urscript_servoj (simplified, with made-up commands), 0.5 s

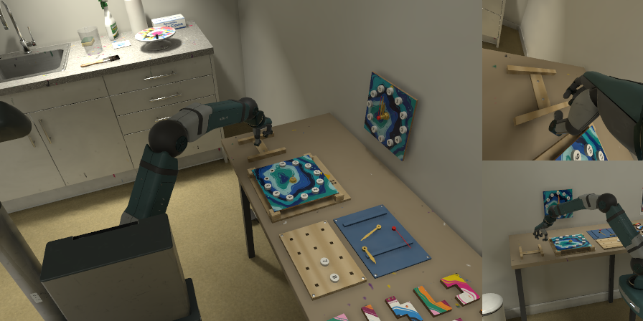R joints 51 30 80 32 -1, 489 -523 71, 0 0 -100, 65 -76 0, 20, tips 17 23 107, 17 71 108, 7 44 74. Torso joints 423. Base. Camera -611 -188 872, 77 -17 -61, -28 -96 -9
servoj([0.8876, 0.5150, 1.4032, 0.5607, -0.0255])
rq_move(203)
set_thumb([0.017, 0.023, 0.107])
set_index([0.017, 0.071, 0.108])
set_middle([0.007, 0.044, 0.074])
set_torso([0.423])
set_base([0.000, 0.000, 0.0000])

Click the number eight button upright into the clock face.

servoj([0.8880, 0.5140, 1.4045, 0.5626, -0.0227])
set_index([0.017, 0.072, 0.107])
set_middle([0.007, 0.044, 0.073])
set_base([-0.029, 0.000, 0.0008])
